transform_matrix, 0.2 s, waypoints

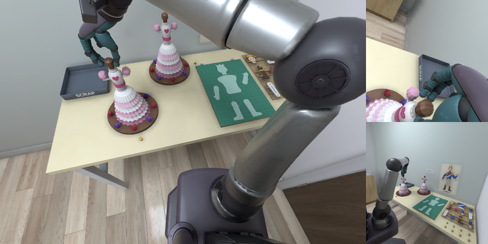R 377 385 263, 1 -1 -100, 16 99 -1, 30, tips 14 24 125, 24 69 125, 7 70 125, -10 39 64, -21 39 59. Base. Camera 9 156 547, 52 2 -86, 3 -100 0
matrix: -0.987 0.160 0.005 0.377 0.160 0.987 -0.012 0.385 -0.007 -0.011 -1.000 0.263; gripper: 0.030; thumb: 0.014 0.024 0.125; index: 0.024 0.069 0.125; middle: 0.007 0.070 0.125; ring: -0.010 0.039 0.064; little: -0.021 0.039 0.059
base: 0.000 0.000 0.000

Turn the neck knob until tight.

matrix: -0.906 -0.424 -0.001 0.378 -0.424 0.906 -0.002 0.385 0.002 -0.002 -1.000 0.264; gripper: 0.025; thumb: 0.015 0.029 0.125; index: 0.023 0.066 0.125; middle: 0.007 0.067 0.125; ring: -0.010 0.040 0.066
